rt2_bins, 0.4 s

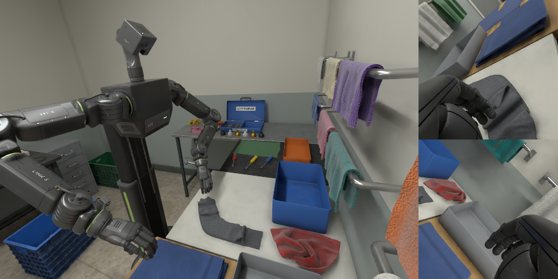R 358 -463 1002, 25 7 -97, 93 25 26, 60, tips 12 3 104, 17 76 105, 3 76 105, -11 77 102, -24 77 91. L 327 -24 866, 10 -17 -98, -53 83 -20, 30, tips 13 -18 104, 17 -60 105, 3 -61 105, -10 -62 102, -23 -64 92. Base. Camera 701 -718 1447, -38 84 -38, 92 38 -9

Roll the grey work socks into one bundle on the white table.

0 128 128 128 128 128 128 65 128 128 128 128 128 128 128 128 128 128 128 128 128 128 128 132 124 118 141 136 128 158 128 128 128 128 128 128 128 128 128 128 128 128 128 128 128 128 128 128
